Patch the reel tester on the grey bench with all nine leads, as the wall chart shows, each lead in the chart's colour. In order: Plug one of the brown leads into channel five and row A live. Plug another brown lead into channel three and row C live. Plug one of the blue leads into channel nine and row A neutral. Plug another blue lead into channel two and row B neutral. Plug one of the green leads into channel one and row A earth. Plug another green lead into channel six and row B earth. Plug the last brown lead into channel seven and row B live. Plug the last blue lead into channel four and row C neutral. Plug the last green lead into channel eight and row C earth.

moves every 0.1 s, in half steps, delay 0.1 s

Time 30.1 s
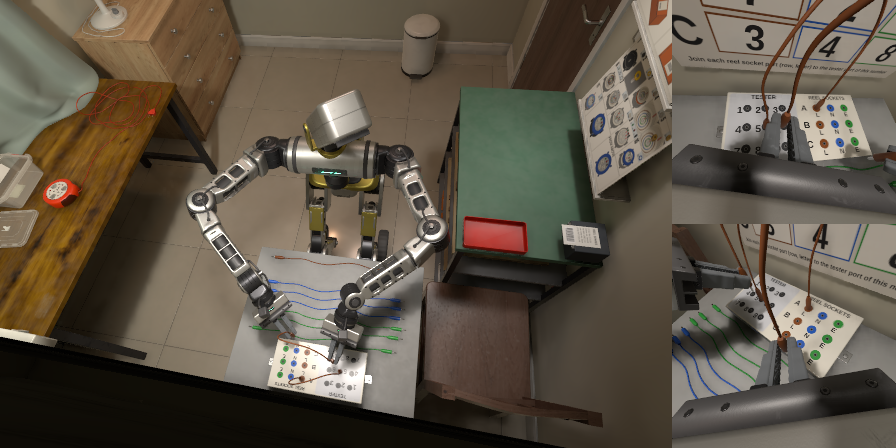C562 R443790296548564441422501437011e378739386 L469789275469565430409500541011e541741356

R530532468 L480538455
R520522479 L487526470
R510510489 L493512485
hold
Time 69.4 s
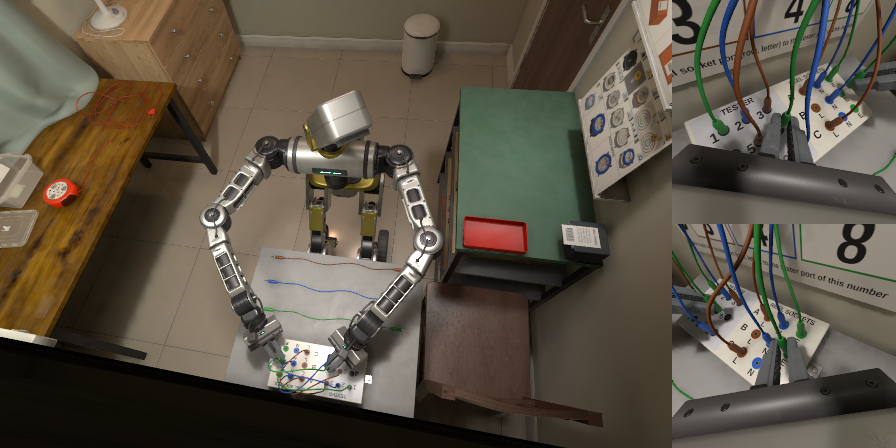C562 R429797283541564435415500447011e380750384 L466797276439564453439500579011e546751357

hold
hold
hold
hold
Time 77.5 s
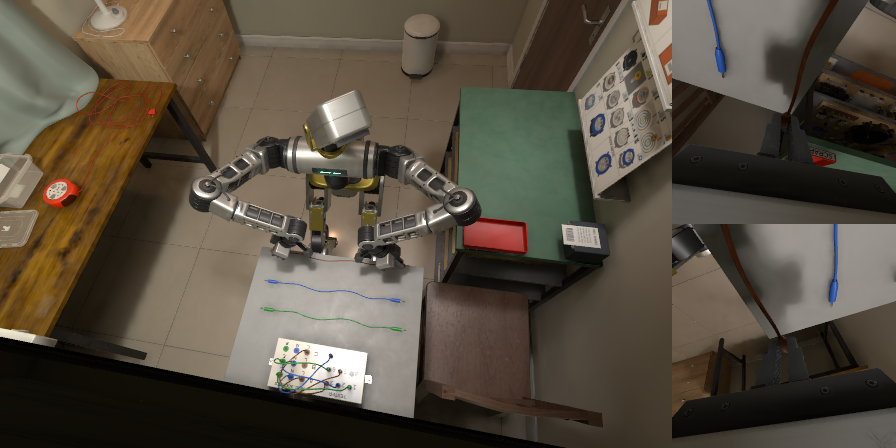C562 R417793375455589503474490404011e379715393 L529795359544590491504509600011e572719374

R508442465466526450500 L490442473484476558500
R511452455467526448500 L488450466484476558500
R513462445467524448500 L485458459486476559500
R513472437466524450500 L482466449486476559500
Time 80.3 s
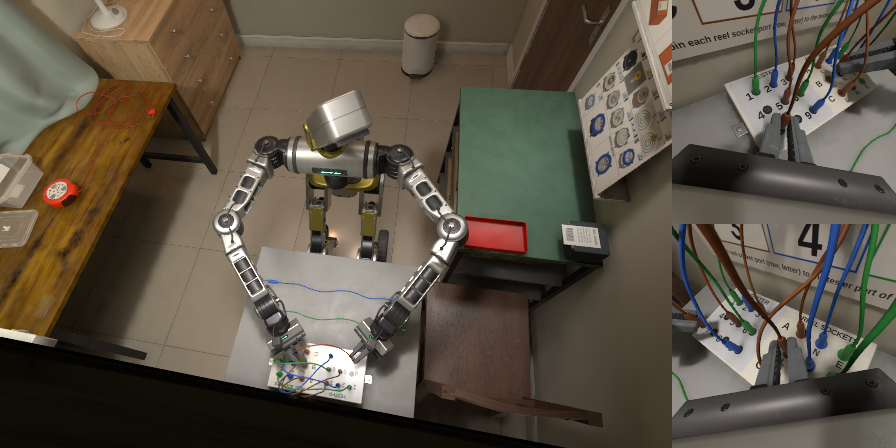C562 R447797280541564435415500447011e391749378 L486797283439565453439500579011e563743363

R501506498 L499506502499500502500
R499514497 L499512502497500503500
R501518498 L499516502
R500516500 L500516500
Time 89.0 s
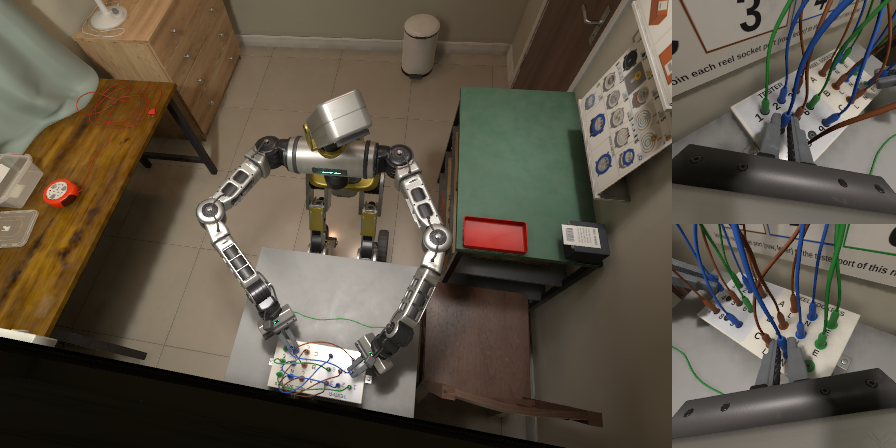C562 R440796291541564435415500447011e379742385 L484797273435564460448500586011e552752359

hold
hold
hold
R500508500 L500506500499500502500
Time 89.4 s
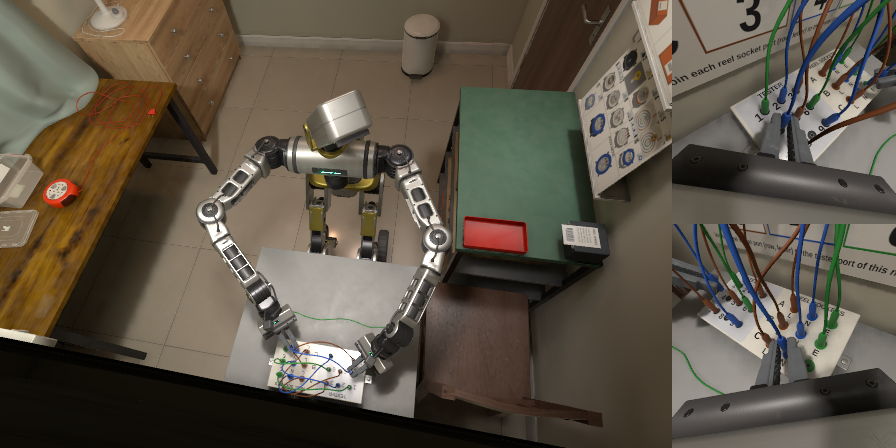C562 R440796291541564435415500447011e379742385 L484797273435565460448500586011e552752359

R500516500 L499512502
R500520500 L500518500
R500518500 L500518500
R500522500 L500522500
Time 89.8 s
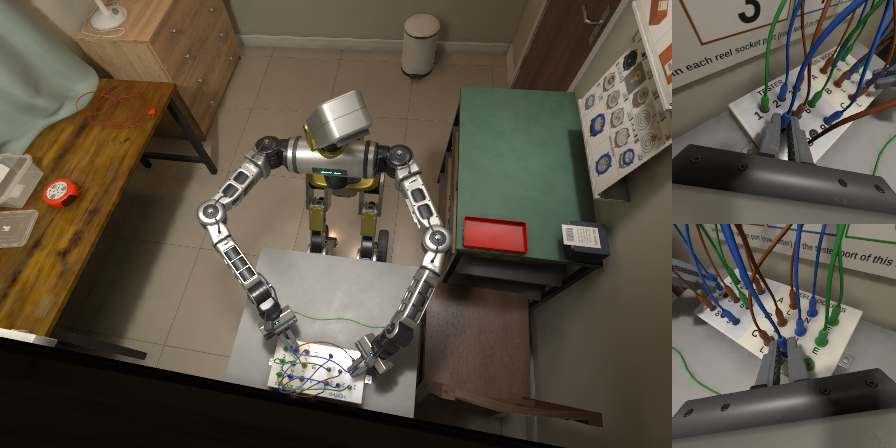C562 R440800291541564435415500447011e379744385 L484799273434564460448500586011e552754359

R500526500 L500528500
R500538500 L500536500
R500542500 L500540500
R500538500 L500538500
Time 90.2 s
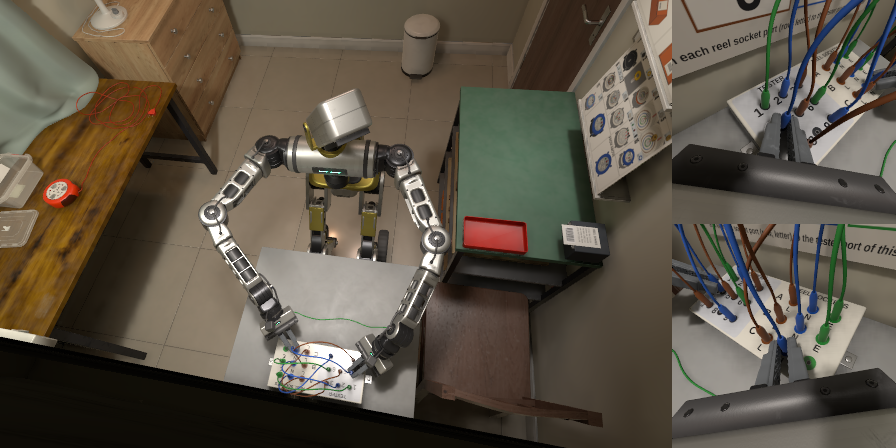C562 R440802291541562433415500447011e380746384 L484802273433562459448501586011e552756359

R500532500 L498534499
R500514500 L500514500
R500502500 L500500500
R500498500 L500498500
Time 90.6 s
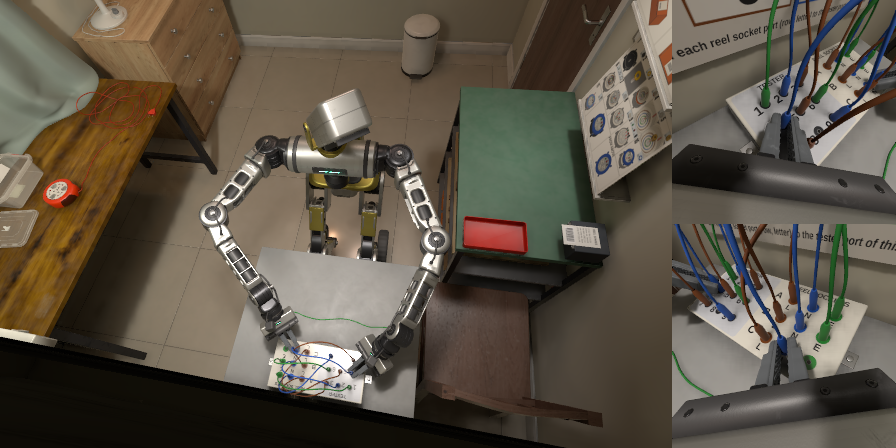C562 R440803291541563434415500447011e379747384 L484803273434563460448500586011e552756359

hold
hold
hold
hold
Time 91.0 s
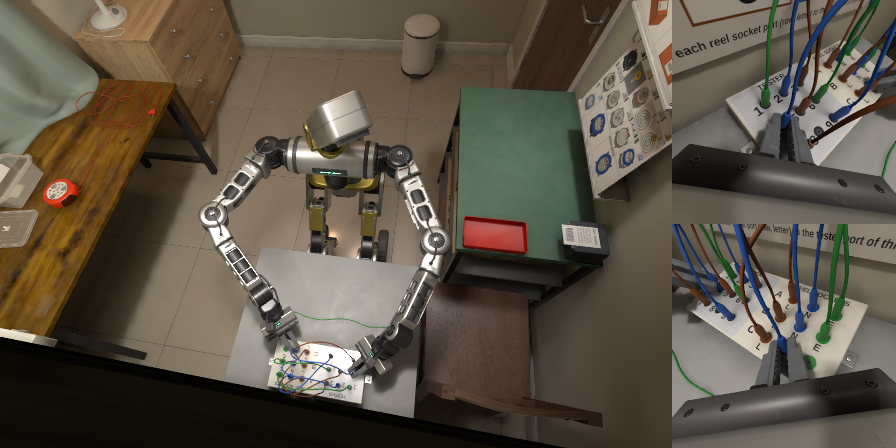C562 R440803291541564435415500447011e380746384 L484803273434564460448500586011e552756359

R499496502 L501496503
hold
hold
R499496502500500500510 L501496503500500500510
R499496502500500500504 L501496503500500500504
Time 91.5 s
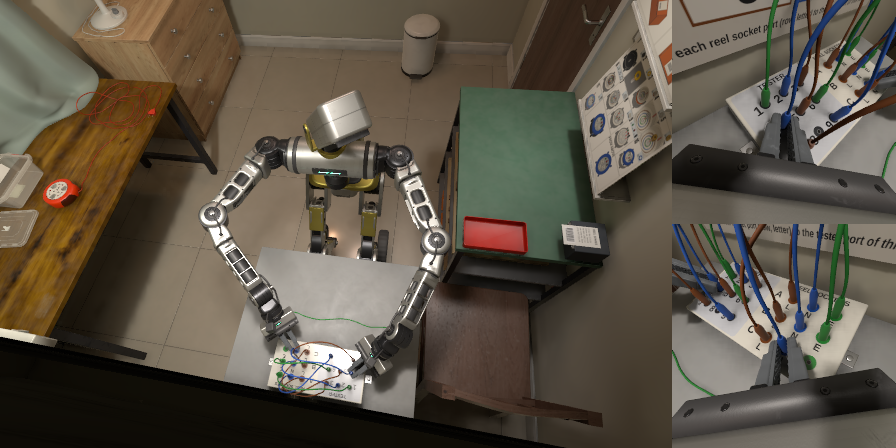C562 R440803291541564435415500447011e380746384 L484803273434564460448500586011e552756359

R499496504 L503494503
R494488511 L510486508
R486474523 L524470515501500498500
R475450540502498505500 L543444528503502492500
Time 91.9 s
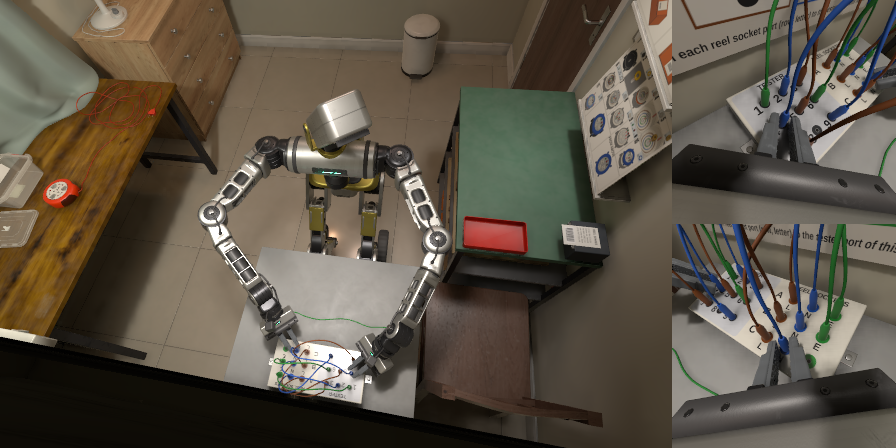C562 R439801292541564435415500447015e377744386 L486800274434564460448500586015e556753360

R466436554507496511500 L558430539504506482500
R461446556517488525500 L561444544507512468500e538428519
R463468553527480537500 L556474547510518453500
R465488545531476545500 L548494544512520447500
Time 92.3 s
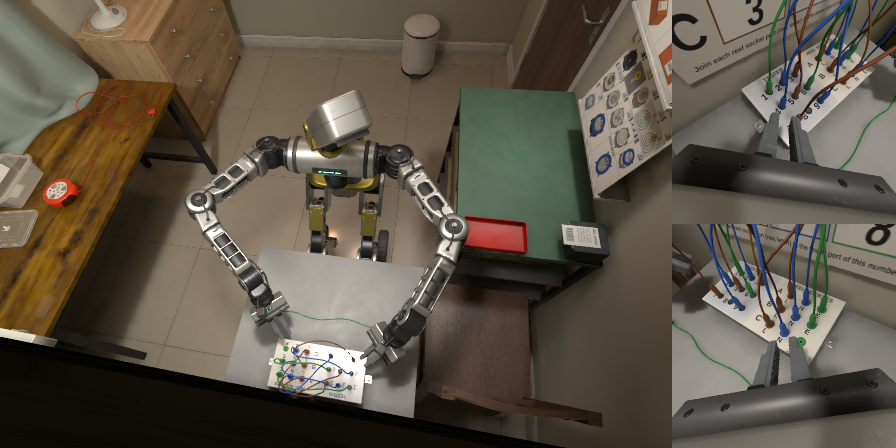C562 R432789303535574443419494442015e371734392 L497789282444575466454506589015e564740364

R467500541532476547500 L543504542511520444500
R469506540532478547500 L537508538511520444500
R470506538533478545511 L534508537513520445511
R471508534533478545500 L534508535512518447500
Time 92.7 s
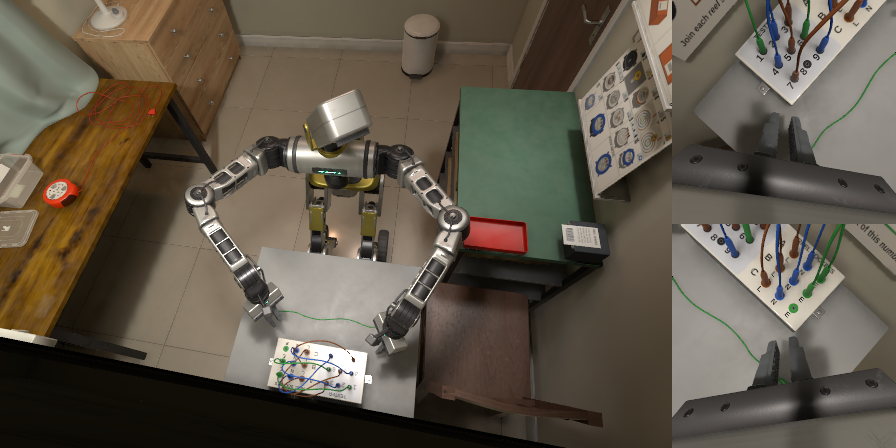C562 R425789312515593466434484427015e377728389 L506789291474594478471514595016e559731363

R472510533530478547500 L534508535510518446500
R474512533530478547500e555480475 L534510535510520446500
R472514533530478547500 L534510535510520446500
R472516533530478547500 L532516535509518448500e460480493
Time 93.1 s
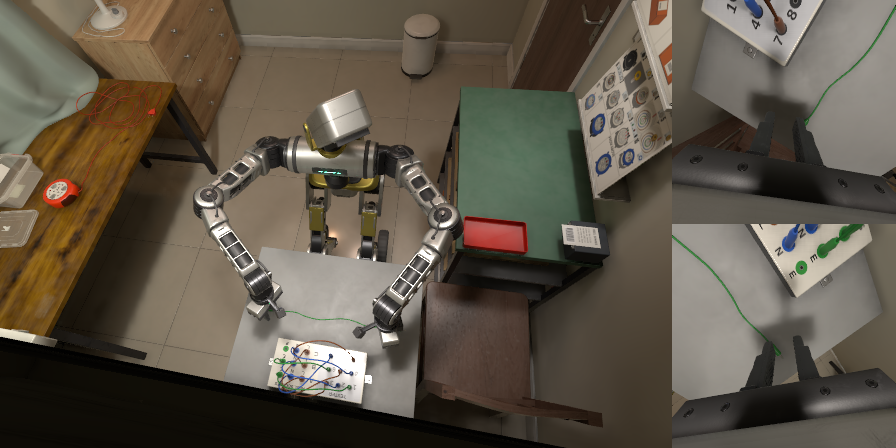C562 R419791319486598488452483414026e388724384 L514791299510599487491514599026e552727361

R472522533530478547500 L533520533509518448500
R473532529532478547500 L531530532509518448500
R476540526531478545500 L529540531511518449500e465524486
R483544519525482538500 L521546524509514456500e465536484
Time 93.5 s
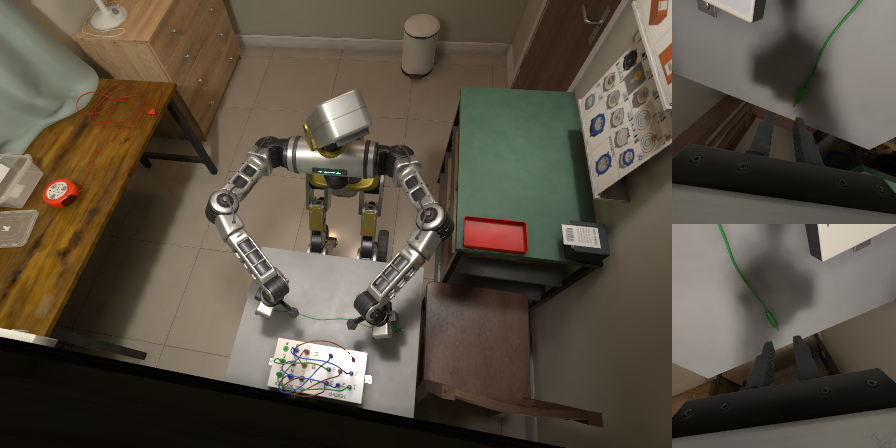C562 R413797325454589505472491404026e400727378 L521796306544589489508508599026e544727359

R489542513519486530500 L514546515505512466500
R495536507512490519500 L506540506503508478500
R499528502507494511500 L503532503503504486500
R500516500 L500516500
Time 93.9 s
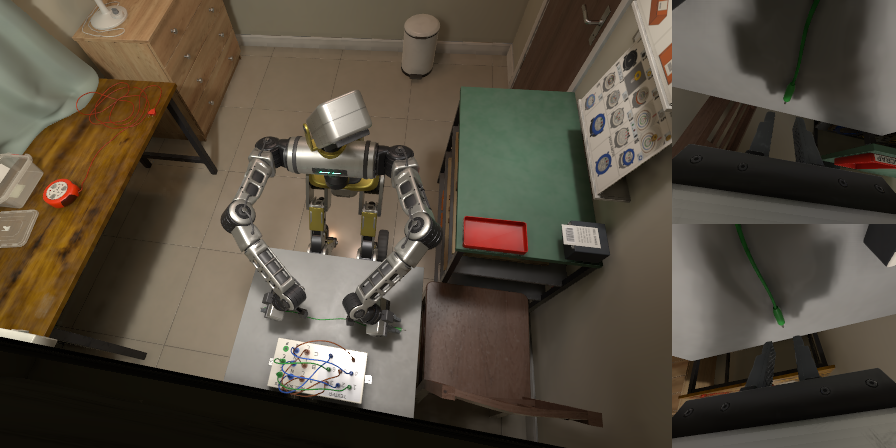C562 R411805328437577510483499402026e407733375 L523805308562578489517501599026e538732357

L500504500
hold
hold
hold
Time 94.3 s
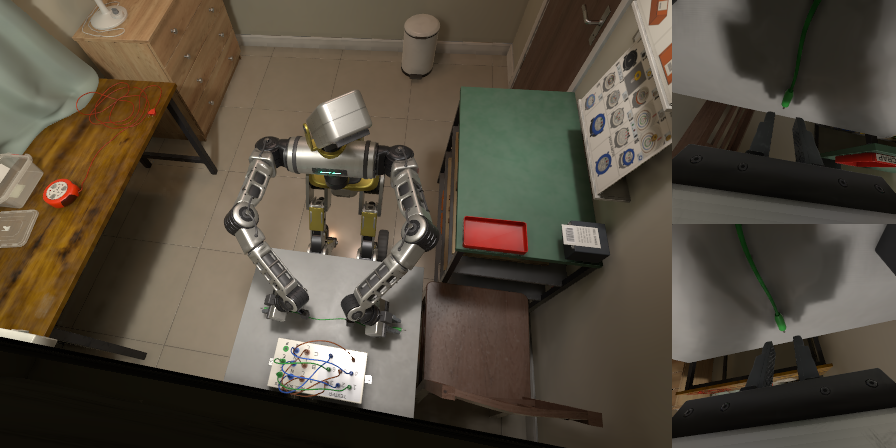C562 R411807328436576510483499401026e407734375 L523806308563577489517500599026e538733357

hold
R500502500 L500502500
R501502498
hold
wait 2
